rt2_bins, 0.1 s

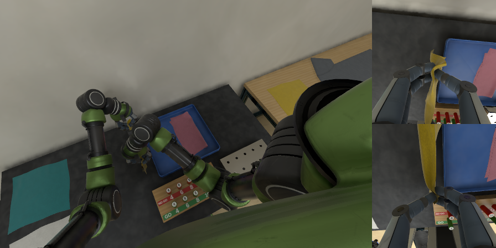R 387 39 153, -1 0 -100, 0 -100 0, 0, tips 0 -4 141, 12 8 144, -12 7 144. L 575 40 153, 0 0 -100, 0 -100 0, 0, tips 0 6 141, 12 -6 144, -12 -5 144. Base. Camera 94 -29 861, 45 -22 -86, -43 -90 0

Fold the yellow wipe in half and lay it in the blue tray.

0 128 123 124 128 128 128 255 128 128 128 128 128 128 128 128 128 128 123 124 128 128 128 255 128 128 128 128 128 128 128 128 128 128 128 128
